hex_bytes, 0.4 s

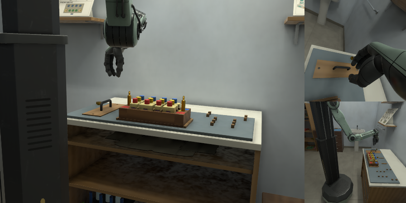R -163 134 1342, 1 100 0, -66 0 75, 27, tips 19 33 148, 30 79 149, 8 79 149, -13 49 79. Base. Camera 327, 1 19 98, 100 -3 0

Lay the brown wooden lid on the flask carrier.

842A498657FA811343BDD7FF7F180780D8138068008138048007F4814800800800
